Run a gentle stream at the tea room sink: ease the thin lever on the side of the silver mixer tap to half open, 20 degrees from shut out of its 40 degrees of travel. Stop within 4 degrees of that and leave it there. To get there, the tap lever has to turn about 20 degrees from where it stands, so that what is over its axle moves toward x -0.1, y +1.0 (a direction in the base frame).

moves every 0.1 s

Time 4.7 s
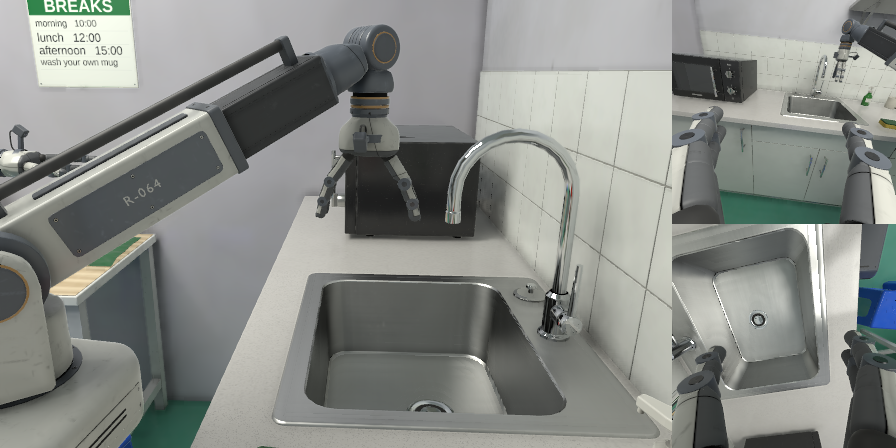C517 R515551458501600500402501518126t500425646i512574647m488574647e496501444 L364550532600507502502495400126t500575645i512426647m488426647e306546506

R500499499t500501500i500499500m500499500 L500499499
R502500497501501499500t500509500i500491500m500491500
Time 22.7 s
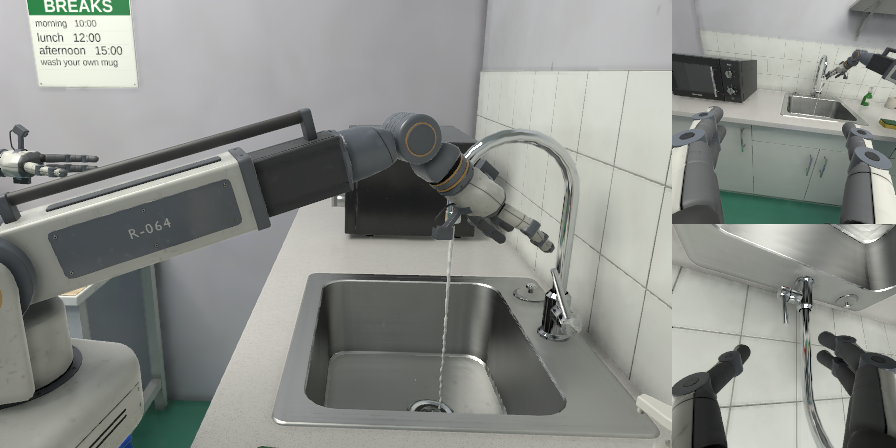C517 R572557442574562524464507593075t500453646i512545647m488545647e504526419 L364550532600507502502495400126t500575645i512426647m488426647e306546506

done
